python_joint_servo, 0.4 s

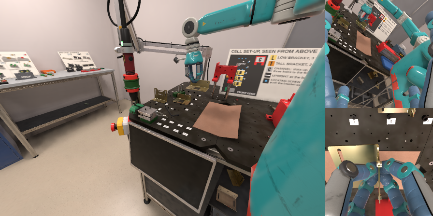R joints 50 87 -54 87 -87 93 -45, 397 -556 991, -18 -6 -98, -53 -83 15, 0, tips 0 -6 121, 6 0 122, 0 6 122, -7 0 122. L joints 42 81 -45 117 -1 46 -96, 383 177 1176, 0 -100 1, 0 1 100, 126, tips 0 73 123, 73 0 123, 0 -73 123, -73 0 123. Torso joints 494. Base. Head -46 28. Camera 140 -66 1116, 62 -64 -46, -72 -70 0
right.servo_j([0.874, 1.523, -0.943, 1.519, -1.519, 1.629, -0.786])
right.gripper.move(0.000)
right.move_thumb(0.000, -0.006, 0.121)
right.move_index(0.006, 0.000, 0.122)
right.move_middle(0.000, 0.006, 0.122)
right.move_ring(-0.007, 0.000, 0.122)
left.servo_j([0.738, 1.411, -0.792, 2.034, -0.015, 0.805, -1.676])
left.gripper.move(0.126)
left.move_thumb(0.000, 0.073, 0.123)
left.move_index(0.073, 0.000, 0.123)
left.move_middle(0.000, -0.073, 0.123)
left.move_ring(-0.073, 0.000, 0.123)
torso.move(0.494)
base.move(0.000, 0.000, 0.000)
head.move(-0.799, 0.480)

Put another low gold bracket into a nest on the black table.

right.servo_j([1.018, 1.239, -0.989, 1.214, -1.649, 1.682, -0.814])
right.move_thumb(0.000, 0.021, 0.097)
right.move_index(-0.031, 0.003, 0.082)
right.move_middle(0.000, -0.032, 0.079)
right.move_ring(0.031, 0.003, 0.079)
